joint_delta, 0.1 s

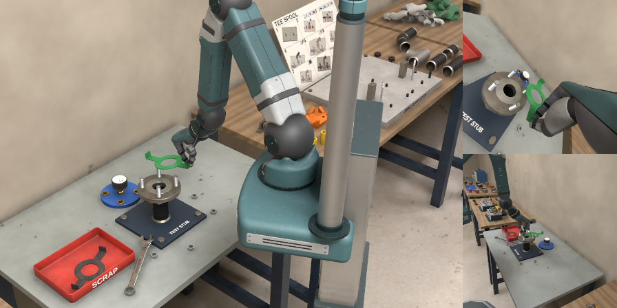R joints 40 34 138 -30 -14, 389 -264 204, -7 -13 -99, 88 -47 0, 0, tips 15 36 124, 17 47 124, 6 45 63. Torso joints 816. Base. Camera -112 1333 1333, 19 -81 -55, -97 -23 0

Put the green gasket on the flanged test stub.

R437473550481505500t504518494i504482491m500499501 B500500500
